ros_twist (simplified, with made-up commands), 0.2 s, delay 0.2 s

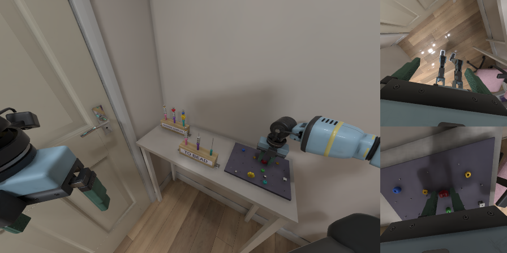R 487 -476 830, 1 0 -100, -71 -71 0, 31. L 329 160 1097, 0 0 -100, 0 -100 0, 110. Base. Camera 194 -22 1336, 78 -20 -60, -25 -97 0

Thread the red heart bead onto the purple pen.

right_twist: {linear: {x: 0.000, y: 0.000, z: 0.000}, angular: {x: 0.00, y: 0.00, z: 0.00}}
right_gripper: {position: 0.016}
left_twist: {linear: {x: 0.000, y: 0.000, z: 0.000}, angular: {x: 0.00, y: 0.00, z: 0.00}}
left_gripper: {position: 0.110}
cmd_vel: {linear: {x: 0.000, y: 0.000}, angular: {z: 0.00}}
